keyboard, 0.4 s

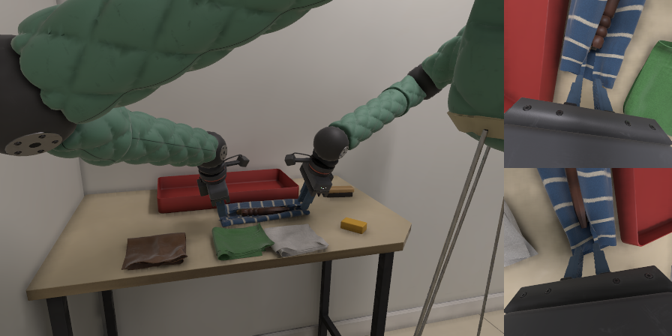R 149 377 952, -25 90 36, -18 -40 90, 20. L -86 378 905, 8 90 43, 27 39 -88, 21. Base. Camera 417, 0 28 96, 100 0 0

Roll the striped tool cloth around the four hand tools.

R> d5 r12 s4 k7 q1 l1 z4 L> a3 r12 s6 k7 e1 l1 x1
